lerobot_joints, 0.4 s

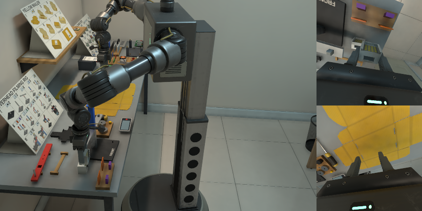R joints 96 69 -123 129 -66 -15 -14, 340 -420 187, 0 0 -100, -36 -93 0, 53. L joints 86 43 -121 107 -58 -12 -38, 448 317 121, 0 0 -100, 17 99 0, 50. Torso joints 862. Base. Camera 338 1418 1002, -16 -85 -50, -99 16 4
{"right_j1.pos": 96.1, "right_j2.pos": 69.2, "right_j3.pos": -123.0, "right_j4.pos": 128.5, "right_j5.pos": -66.5, "right_j6.pos": -14.8, "right_j7.pos": -13.5, "right_grip.pos": 48, "left_j1.pos": 86.4, "left_j2.pos": 42.7, "left_j3.pos": -121.4, "left_j4.pos": 107.4, "left_j5.pos": -57.8, "left_j6.pos": -12.3, "left_j7.pos": -38.0, "left_grip.pos": 45, "t1.pos": 861.7, "forward.pos": 0.0, "left.pos": 0.0, "turn_left.pos": 0.0}

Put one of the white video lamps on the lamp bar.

{"right_j1.pos": 96.2, "right_j2.pos": 69.2, "right_j3.pos": -122.9, "right_j4.pos": 128.6, "right_j5.pos": -66.6, "right_j6.pos": -14.8, "right_j7.pos": -13.4, "right_grip.pos": 48, "left_j1.pos": 94.3, "left_j2.pos": 37.0, "left_j3.pos": -117.4, "left_j4.pos": 119.2, "left_j5.pos": -66.7, "left_j6.pos": -8.4, "left_j7.pos": -24.9, "left_grip.pos": 36, "t1.pos": 861.3, "forward.pos": 0.0, "left.pos": 0.0, "turn_left.pos": 0.0}
